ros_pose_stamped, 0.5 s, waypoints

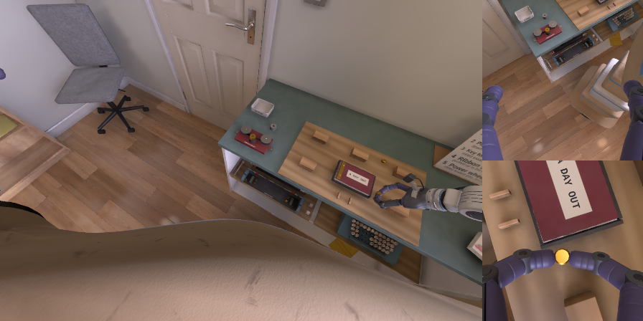R 332 -463 57, 33 35 -88, 73 -68 0, 12, tips 0 -15 130, 0 13 130. L 175 326 524, 40 -50 -76, -80 -60 -2, 126, tips 0 75 146, 0 -74 147. Base. Head 8 62. Camera 77 9 668, 46 7 -88, 15 -99 0
right_pose: {position: {x: 0.3323, y: -0.4625, z: 0.0571}, orientation: {x: -0.889, y: -0.387, z: -0.226, w: 0.097}}
right_gripper: {position: 0.0116}
right_thumb: {thumb_x: 0.0000, thumb_y: -0.0149, thumb_z: 0.1295}
right_index: {index_x: 0.0000, index_y: 0.0133, index_z: 0.1304}
left_pose: {position: {x: 0.1752, y: 0.3262, z: 0.5243}, orientation: {x: 0.840, y: -0.421, z: 0.312, w: 0.144}}
left_gripper: {position: 0.1261}
left_thumb: {thumb_x: 0.0000, thumb_y: 0.0746, thumb_z: 0.1460}
left_index: {index_x: 0.0000, index_y: -0.0741, index_z: 0.1465}
base: {forward: 0.0000, left: 0.0000, turn_left: 0.000}
head: {pan: 0.147, tilt: 1.085}

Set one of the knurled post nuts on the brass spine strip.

right_pose: {position: {x: 0.3592, y: -0.4075, z: 0.0762}, orientation: {x: -0.968, y: -0.108, z: -0.224, w: 0.022}}
right_gripper: {position: 0.0000}
right_thumb: {thumb_x: 0.0000, thumb_y: -0.0129, thumb_z: 0.1286}
right_index: {index_x: 0.0000, index_y: 0.0091, index_z: 0.1283}
left_pose: {position: {x: 0.1747, y: 0.3269, z: 0.5243}, orientation: {x: 0.839, y: -0.420, z: 0.313, w: 0.145}}
base: {forward: -0.0001, left: 0.0000, turn_left: 0.000}
